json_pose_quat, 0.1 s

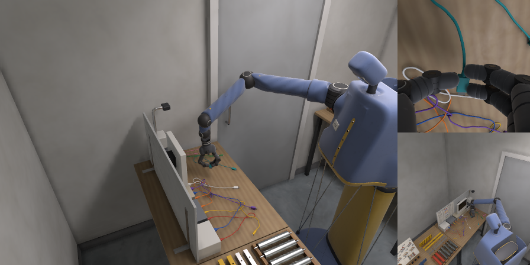R 822 -295 89, -13 11 -99, -99 -5 12, 8, tips 0 -18 159, 15 9 159, -15 15 160. Base. Camera 974 1208 1389, -4 -83 -56, -100 7 -3
{"arm": {"position": [0.822, -0.295, 0.089], "rotation": [0.005, 0.718, -0.691, -0.085], "gripper": 0.008, "thumb": [0.000, -0.018, 0.159], "index": [0.015, 0.009, 0.159], "middle": [-0.015, 0.015, 0.160]}, "base": [0.000, 0.000, 0.000]}

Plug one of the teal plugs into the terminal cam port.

{"arm": {"position": [0.842, -0.284, 0.089], "rotation": [-0.010, 0.619, -0.781, -0.081], "gripper": 0.000, "thumb": [0.000, -0.001, 0.149], "index": [0.015, -0.003, 0.152], "middle": [-0.015, 0.000, 0.152]}}
